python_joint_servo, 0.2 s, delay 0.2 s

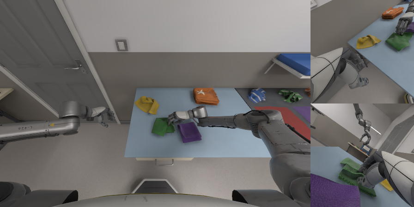R joints 50 46 -99 69 6 51 44, 555 -124 797, -6 54 -84, 0 84 55, 13, tips 17 38 134, 24 69 135, 6 66 135, -11 64 131. L joints 37 84 -71 132 38 -36 63, 485 292 929, -15 -17 -97, -94 33 8, 36, tips 14 -25 134, 25 -77 136, 6 -77 135, -11 -77 132. Torso joints 801. Base. Head 0 48. Camera 134 1 1498, 67 0 -75, 0 -100 0
right.servo_j([0.873, 0.804, -1.729, 1.196, 0.096, 0.886, 0.767])
right.gripper.move(0.013)
right.move_thumb(0.017, 0.038, 0.134)
right.move_index(0.024, 0.069, 0.135)
right.move_middle(0.006, 0.066, 0.135)
right.move_ring(-0.011, 0.064, 0.131)
left.servo_j([0.639, 1.474, -1.247, 2.305, 0.663, -0.625, 1.105])
left.gripper.move(0.036)
left.move_thumb(0.014, -0.025, 0.134)
left.move_index(0.025, -0.077, 0.136)
left.move_middle(0.006, -0.077, 0.135)
left.move_ring(-0.011, -0.077, 0.132)
torso.move(0.801)
base.move(0.000, 0.000, 0.000)
head.move(-0.001, 0.837)

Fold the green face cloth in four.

right.servo_j([0.899, 0.831, -1.748, 1.227, 0.072, 0.846, 0.792])
right.gripper.move(0.015)
right.move_thumb(0.016, 0.037, 0.134)
right.move_ring(-0.011, 0.063, 0.131)
left.move_thumb(0.015, -0.025, 0.134)
left.move_index(0.025, -0.077, 0.135)
